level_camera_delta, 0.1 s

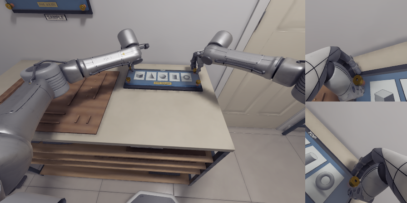R 255 459 664, 1 100 0, -17 0 98, 30, tips 15 27 134, 26 74 136, 7 74 135, -11 44 71. L -128 458 688, 2 100 0, 36 -1 -93, 30, tips 15 -28 134, 26 -73 135, 7 -74 135, -11 -44 71. Base. Camera 507, 0 75 66, 100 0 0

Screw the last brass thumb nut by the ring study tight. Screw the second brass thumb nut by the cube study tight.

R501499502500456502494t500504500i500495500m500496500r500500500 L500501500500455502497t501498500i500503500m500503500r500500499 B500500500
